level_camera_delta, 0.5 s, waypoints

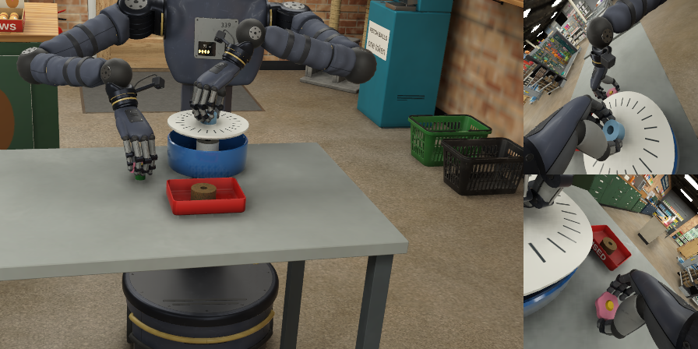R -237 657 1609, 0 100 0, 57 0 -82, 48, tips 15 14 124, 21 78 126, 4 76 126, -12 77 121, -27 77 109. L -92 560 1727, 0 100 -1, 78 1 62, 32, tips 15 -23 124, 20 -70 125, 4 -70 125, -12 -65 122, -28 -66 109. Base. Camera 692, 3 38 92, 100 -7 0

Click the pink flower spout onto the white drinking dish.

R500499500500500500483t501511499i499492499m500494499r500492500l500493500 L500522500500500500486t501484496i500508498m500508497r500500500l500500500 B500500500
